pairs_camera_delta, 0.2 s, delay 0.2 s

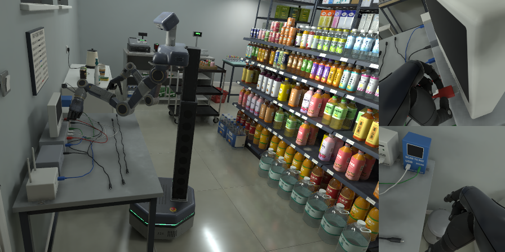R -579 -256 2087, -8 100 3, -99 -8 -9, 72, tips 15 -12 123, 15 106 124, 6 44 74, -10 40 66, -21 40 59. L -719 -32 1611, -45 88 19, -33 -36 87, 7, tips 19 -31 107, 20 -61 109, 6 -45 62, -10 -43 56, -22 -42 51. Base. Camera 752, 10 -92 -37

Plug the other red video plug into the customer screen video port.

R: position x=+0 y=+0 z=+0 grip=-1 thumb thumb_x=+0 thumb_y=+0 thumb_z=+1 index index_x=+0 index_y=+0 index_z=+0 middle middle_x=+0 middle_y=+0 middle_z=+0 ring ring_x=+0 ring_y=+0 ring_z=+0 little little_x=+0 little_y=+0 little_z=-1 | L: position x=+0 y=+0 z=+0 rotation rx=+0.0 ry=+0.0 rz=+0.1 grip=-7 thumb thumb_x=+0 thumb_y=-8 thumb_z=-5 index index_x=+1 index_y=+11 index_z=-7 middle middle_x=+0 middle_y=+0 middle_z=+0 ring ring_x=+0 ring_y=+0 ring_z=+0 little little_x=+1 little_y=+1 little_z=+0 | base forward=+0 left=+0 turn_left=+0.0
